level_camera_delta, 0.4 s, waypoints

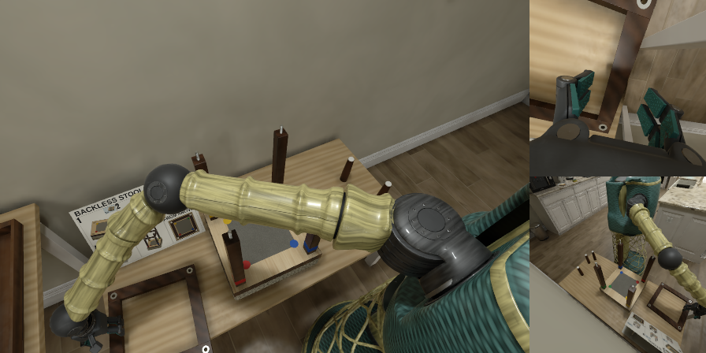R -516 1083 155, 0 100 0, -94 0 -34, 82. Base. Camera 1181, 1 80 60, 100 -1 0

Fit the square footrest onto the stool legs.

R501500499500500500500 B500500500
